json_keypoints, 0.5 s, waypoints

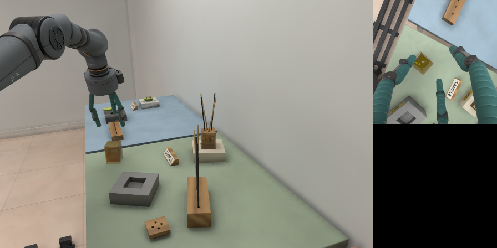R 450 641 161, 11 32 -94, 31 89 33, 86. Camera 418 -362 505, 29 89 -36, 95 -32 -3
{"arm": {"points": [437.2, 602.7, 274.1, 433.6, 593.3, 143.2, 466.4, 688.2, 178.8]}}

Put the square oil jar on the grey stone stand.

{"arm": {"points": [434.6, 599.6, 215.7, 432.3, 590.4, 84.8, 463.1, 685.7, 120.9]}}
